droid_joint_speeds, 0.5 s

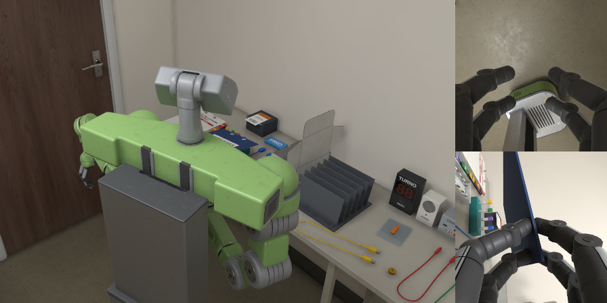R joints -60 -4 32 73 -76 -36 92, 504 273 208, 87 47 12, -8 -11 99, 0, tips 18 -5 145, 18 7 146, -18 7 146, -18 -5 146. L joints 70 -8 86 32 56 -142 139, 234 622 106, 0 0 -100, 90 -44 0, 33, tips 18 25 147, 18 -25 147, -18 -25 147, -18 25 147. Torso joints 667. Base. Camera -698 -557 1198, 71 44 -55, 54 -84 2

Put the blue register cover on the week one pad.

[-0.10, 0.18, -0.20, -0.15, -0.28, -0.16, 0.53, 1.00, 0.000, -0.002, 0.002, 0.000, 0.000, 0.000, 0.000, -0.001, -0.003, 0.000, -0.002, 0.002, 0.00, -0.01, -0.02, 0.02, -0.02, 0.02, -0.01, 0.73, 0.000, 0.000, 0.000, 0.000, 0.000, 0.000, 0.000, 0.000, 0.000, 0.000, 0.000, 0.000, 0.008, 0.000, 0.000, 0.000]
